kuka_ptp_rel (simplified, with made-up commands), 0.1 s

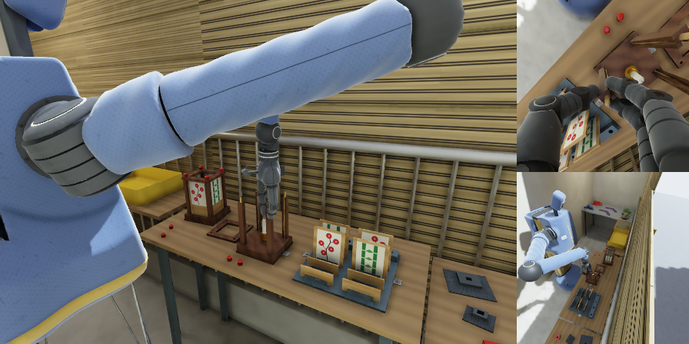R joints 114 42 -115 133 -71 7 121, 563 -175 181, 1 3 -100, 55 84 3, 7, tips 0 -16 175, 15 13 177, -15 14 177. Torso joints 662. Base. Camera -55 -762 595, 66 68 -31, 70 -71 -4

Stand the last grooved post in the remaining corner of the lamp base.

PTP_REL {A1 0.01, A2 -0.23, A3 -0.02, A4 -0.07, A5 -0.15, A6 0.01, A7 0.08}
GRIP(0.0)
